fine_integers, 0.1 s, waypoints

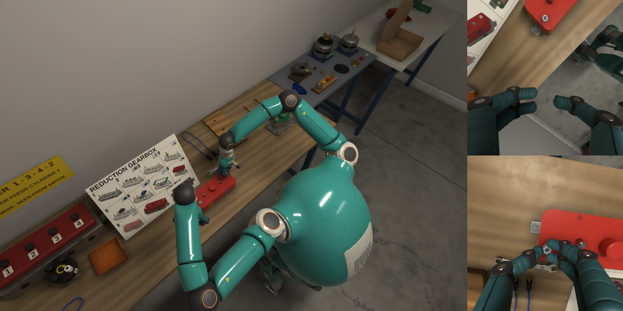R 439 103 84, 0 2 -100, -20 98 1, 3, tips 0 -11 146, 12 11 147, -12 8 146. L 300 404 199, 0 -1 -100, -76 -65 0, 22, tips 0 20 130, 12 -19 131, -12 -19 131. Base. Camera -86 577 1195, 42 -41 -81, -68 -73 2
43896,10276,8440,-3196,31239,235,314,0,-1104,14571,1152,1051,14666,-1151,787,14619,29952,40413,19861,28489,-13142,44,2183,0,2003,12956,1152,-1873,13071,-1151,-1906,13074,0,0,0

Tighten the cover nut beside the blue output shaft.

43829,10336,8338,-3465,31284,219,1708,0,-1784,14572,1152,1631,14655,-1151,1699,14613,30018,40395,19835,28489,-13142,48,2191,0,1993,12962,1152,-1903,13085,-1152,-1916,13094,-12,-1,-2
